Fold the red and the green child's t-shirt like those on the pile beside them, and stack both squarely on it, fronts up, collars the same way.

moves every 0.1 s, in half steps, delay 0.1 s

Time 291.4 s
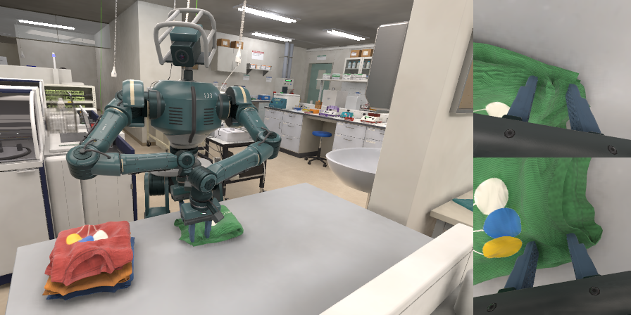C516 R470617462512598486410505456037e393561443 L481617437497598518410505456038e534547479

hold
R502506500500500498494 L505508503502500500495
hold
R500506502502500500494 L505508503502500500493
R502506502502500500500
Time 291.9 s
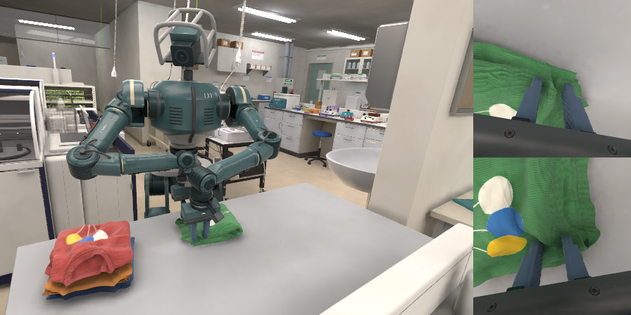C516 R470617462512598486410505456022e393561443 L481617437496598518410505456023e535547479

R502504500500500500494 L504506501500500498494
R502506500
R502506500502500500494 L502508502502500500495
L502508502502500500500
R500506500500500500497 L502508502502500500495
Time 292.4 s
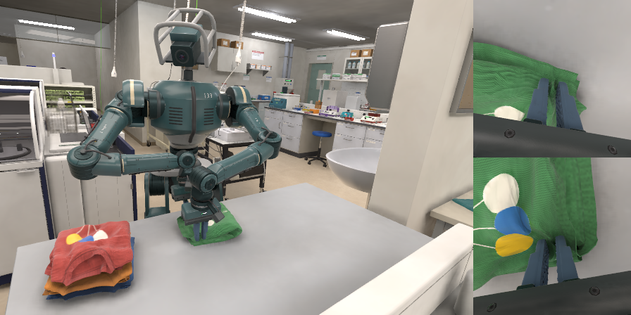C516 R470617463512598487410505456010e394561443 L482617437496598518410505456011e535547479

hold
hold
L503508503500500498500
R502508502
hold
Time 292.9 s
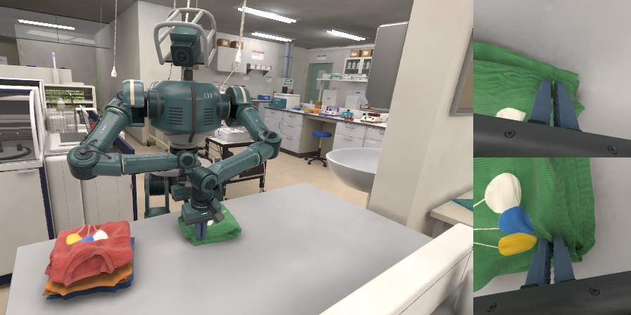C516 R470617463512598486410505456006e394561443 L482617437497598518410505456006e535547479

R500506502 L502506502
hold
R500506500 L502508502502500500490
hold
hold
hold
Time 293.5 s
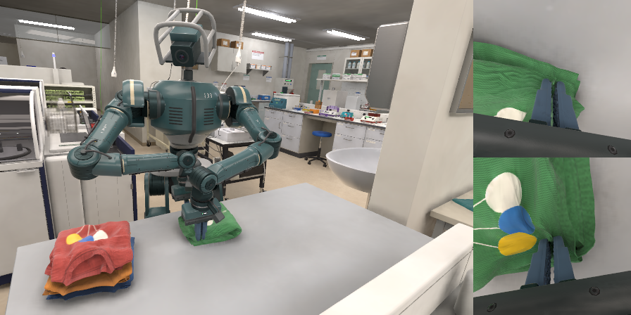C516 R470617463512598486410505456006e394561443 L482617437496598519410505456005e535547479

R500508500
hold
hold
R500506500
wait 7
R500508500
hold
hold
R500506500
hold
hold
hold
hold
hold
R500508500
hold
hold
R500506500
hold
hold
hold
hold
R500508500
hold
hold
R500506500
hold
hold
hold
R500508500
hold
hold
R500506500
hold
hold
hold
hold
R500508500
hold
hold
hold
R500506500
hold
hold
R500500502 L504500501
R502492502 L507492503
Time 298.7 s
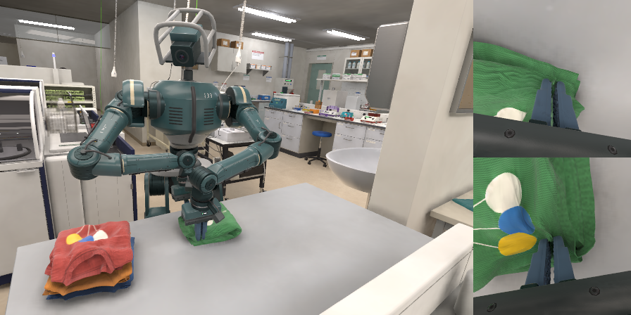C516 R470617463512598486410505456006e394561443 L482617437496598519410505456005e535547479

R505482503 L507482503
R505470505 L509470502498500500500
R508462506 L509460502
R508458506500500502495 L511456502
R505460505 L509460502
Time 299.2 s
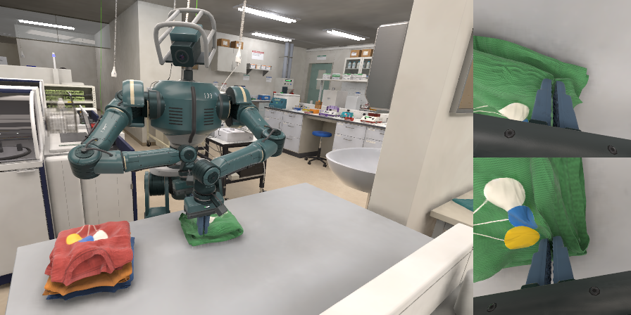C516 R472610464512598486410505456005e397559441 L484610438497598518410505456005e539543480

R505466503 L509466502498500500500
R505476503 L506474501
R504482501 L504480501
R500490502
hold
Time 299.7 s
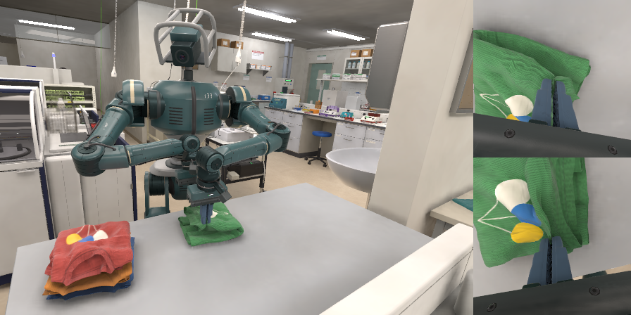C516 R473602465511598487410504456003e399557440 L486603438496599517410504456005e542540480

hold
R500502500
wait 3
R502502502
hold
hold
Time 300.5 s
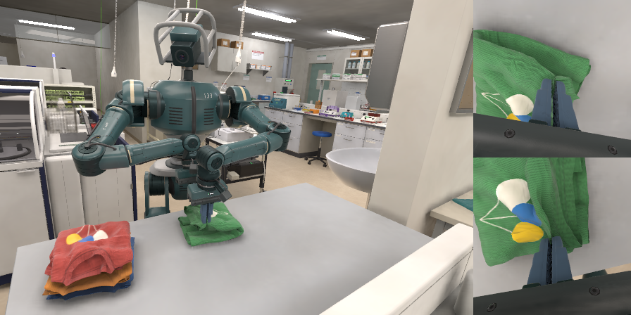C516 R473603465511598487410504456003e400557440 L486603438496598517410504456005e542540480

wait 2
R502504502498500502500 L504504501500502502500
R509508502498502502500 L506508501
R513514505499504504500 L511514502499504504500
R515522505499506504500 L513520503499506504500
R513528505498506502500 L513528503499506504500
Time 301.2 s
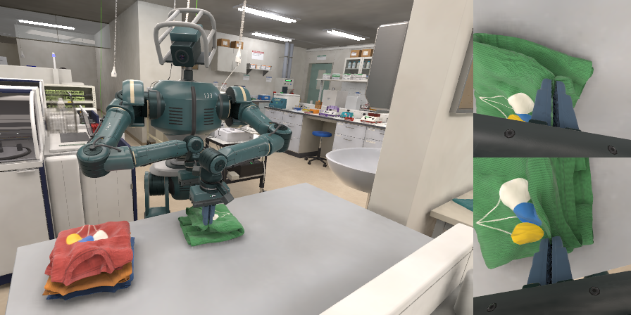C516 R476606466508599485409501458003e404559441 L488605439494598517409502459005e544542481

R509530504498506502500 L508532500498504502500
R505530503 L504532499
R502528502 L502528500
R500522500 L502522500
R500516498 L502516498
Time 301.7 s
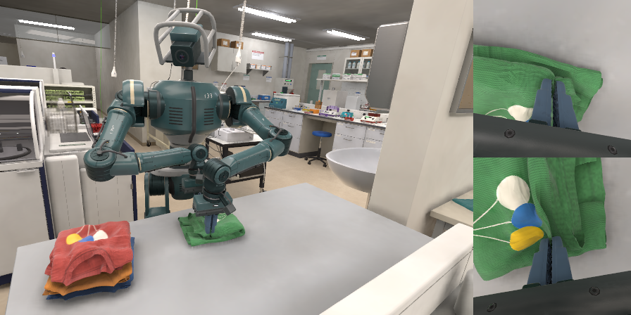C516 R477613466507598484408500460003e406562443 L489613439493598516408500461005e544545483

R500510500
L500504500
hold
hold
L500500500
R500500500498500502510 L500500500498500502510
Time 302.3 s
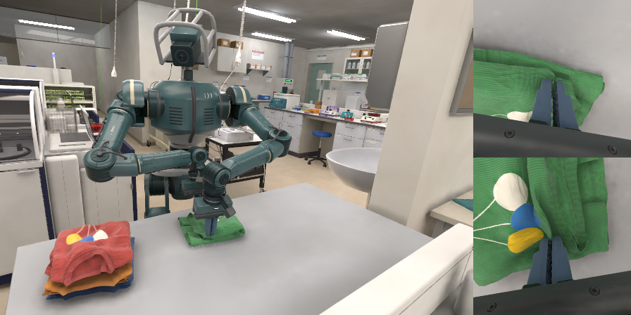C516 R477614466507599484408500460003e405562443 L489614439493598516408500461005e544546483

L500500498499500504508
R498500500499502504508 L498500498497500505510
R496500499497502505500 L496498499497500505500
R495498497497500507504 L496498499497500505505
R495498497497500507500 L495498497497500507500
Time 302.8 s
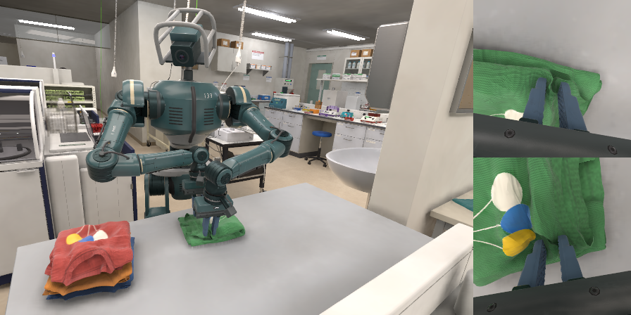C516 R476614466502598482408495461022e407562443 L488614438489598514408495461022e546546484

R495498497497500505504 L493498495497500507504
R493498497497500505500 L491498496
R493498495499500504510 L491498498499500504510
R491498496 L491496496
R489496496500502500511 L491496496498500500511
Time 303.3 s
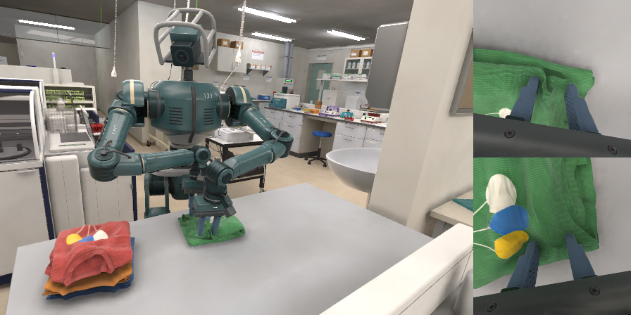C516 R474613465499598481408491461040e408561442 L486613437485598513409491461040e546547484

R488496494 L488496494500500500500
R486496493500500500512 L487496495500500500511
R486494493 L484494493
R487496495 L487494495
R493498497
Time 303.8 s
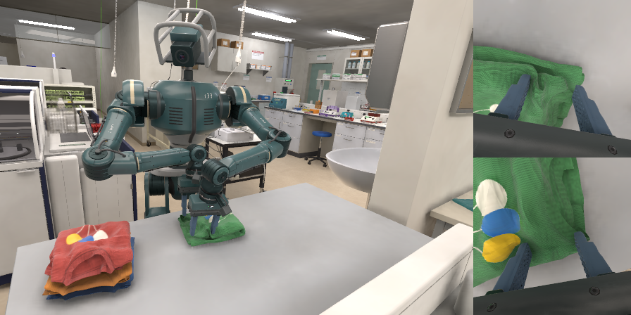C516 R471612463499598481408491462056e404560442 L483612436485598512409491461056e543546482

hold
hold
hold
hold
R493500495501500496500 L495502497503500495500
R486500493503500493500 L491500496504500491500
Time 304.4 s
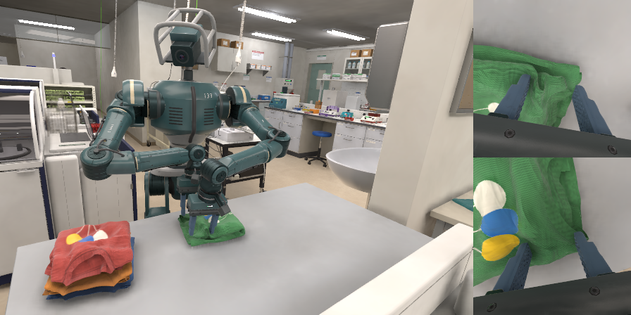C516 R471612463500598481408492462056e403560442 L483612436486598513408492461056e542546482

R482500492504498491500 L487500495504500491500
R486500493504498489500 L491500496504500491500
R491500496504500489500 L493502497504500489500
R495502497504500491500 L496502499504500489500
R498504498506498490500 L498504498506500490500
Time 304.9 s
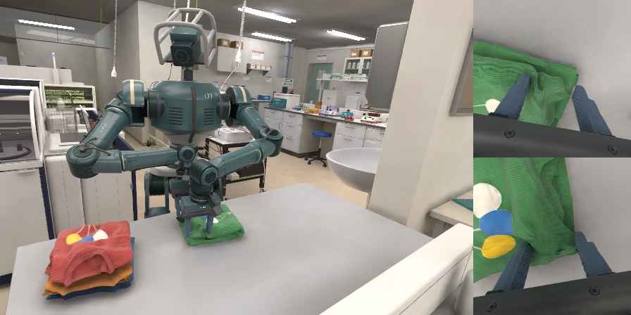C516 R467612462509598484408502461056e393560442 L480612435496598517408503461056e534545478

R500506500506498490500e474494502 L500508498506500490500
R500510500504500489500 L500510500504502489500
R502512502504500489500 L500512500504502489500
R507514505 L502514502
R513512505502500498500 L505514503
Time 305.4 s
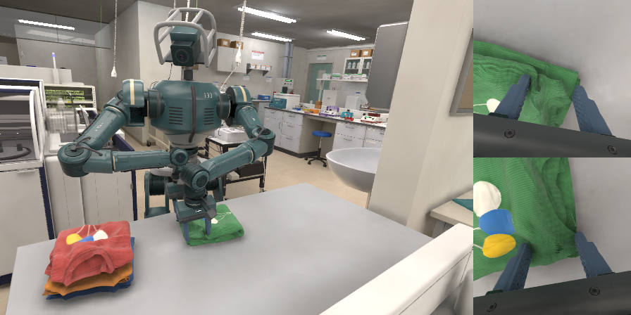C516 R468615462517598488409512460056e387560443 L480615435504598521408512462056e528545476

R512508506
R504504501 L502504500
hold
hold
hold
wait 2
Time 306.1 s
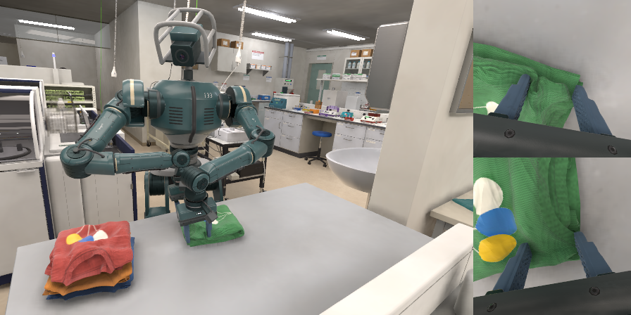C516 R469616462518598489409512460056e389561444 L481616435504598521408512462056e529545477

R500502500 L500502502500500498500
R502504500502498498500 L500506502
R502508500501498496500 L500508502502502498500
R502508500 L500510502502502498500
R500506500502500498500 L500510502501500496500
R500506500 L500512502
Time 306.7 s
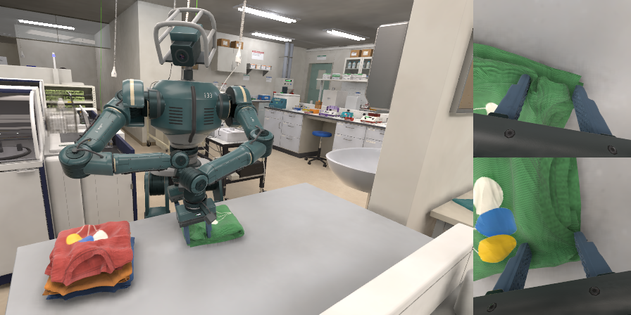C516 R469617462520597489410514460056e387561444 L481617435507598521408514462056e527546477

R500508500502500498500 L500512502502500498500
hold
L502510502
R502510500
R502508502502500498492 L502510502502500500494
R504508501 L505508503503500497500
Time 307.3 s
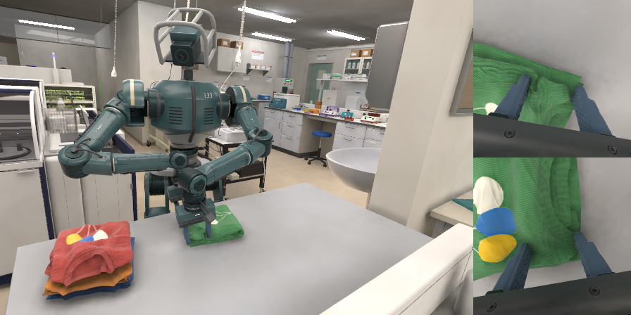C516 R469617462521597489410515460056e387561444 L481617435507598521408515463056e527546476

R505508503503500497490 L507508505503500495490
R507506503503500497500 L509508504
R507506505503500497494 L509508504502500498495
R507506505501500496500 L509508504503500497500
R507506505501500496494 L509508504503500495495
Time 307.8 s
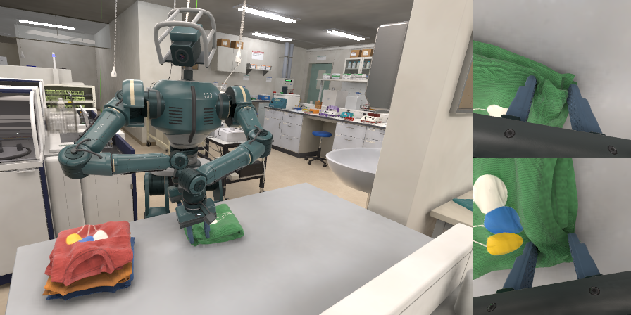C516 R470617463522597491410517460039e387562444 L482618436509597522409517463040e527546476

R507508503 L509508504
R507506503503500497495 L509508504501500496494
R507506503 L509508504
R507508503502500498494 L509508502503500497495
R507508505501500496500 L509508504503500497500
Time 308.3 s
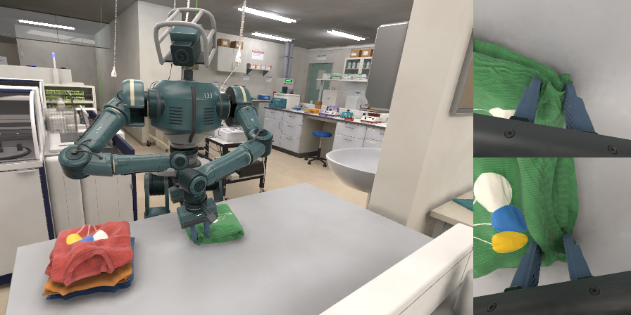C516 R472617463525596491411520460024e387562445 L483618436512597523409520463025e527546476

R507506505503500497494 L507508505501500496494
R507508505503500497500 L509508504501500496500
R507508503502498498494 L509508502502500498493
R505506503502500498500 L509508502502500498500
R505508503502500498495 L509508502502500498494
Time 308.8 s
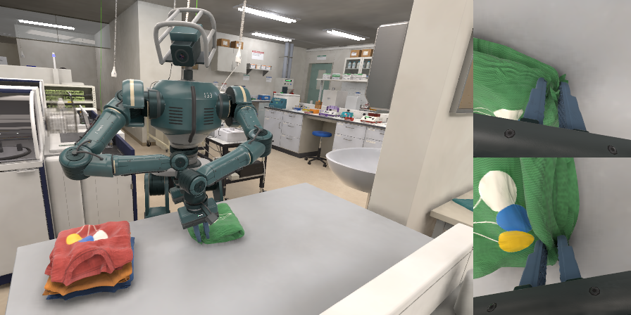C516 R474617464528596493411523460015e387563445 L485618437514596524409522464015e527545476

R507508503 L511508504501500496500
R505508503502500500494
R504508501502500500494
R502508502 L506508501502500500494
L506508501502500500494
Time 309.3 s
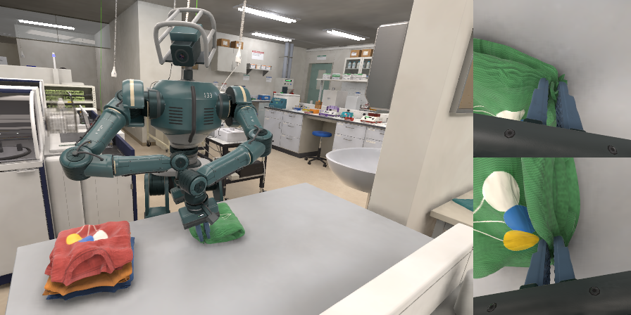C516 R475617464529595493412524460007e387563445 L486618438516595525410524464009e527545476

hold
hold
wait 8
R502502502 L504502499498500500500
R502494502501500504500 L506494501497500503500
R505484503499500504500 L508482500497498505500
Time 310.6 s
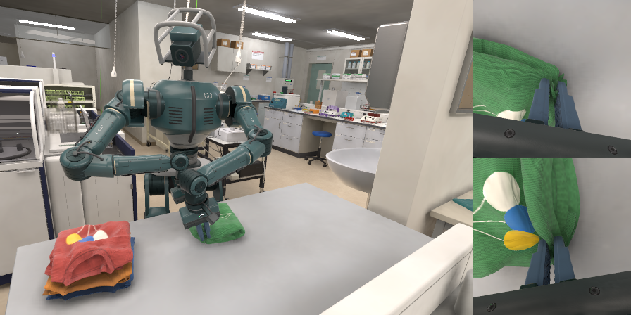C516 R475616465528596493411523460007e388563445 L487617438515596525410523464009e528545476

R507472503499500506500 L508470500497498505500
R507462505499500506500 L509462502497498507500
R507458505498500509500 L509458502495500507500
R507460505498500509500 L509458502495500507500
R505466503497502507500 L507462503497500507500
